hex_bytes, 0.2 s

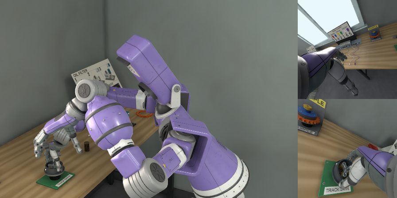R -407 860 1408, 0 100 0, -63 0 78, 74, tips 15 2 124, 24 91 125, 6 91 125, -10 43 55. L -264 553 990, 0 100 0, 100 0 7, 96, tips 15 12 123, 21 -106 124, 4 -106 125, -13 -107 122. Base. Camera 933, 0 36 93, 100 -1 0

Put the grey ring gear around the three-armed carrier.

7FF7FF73B8008008001A080079F80080185580080085B8008007F9824800800800800800800000800800800800800800800800800800800800800800800
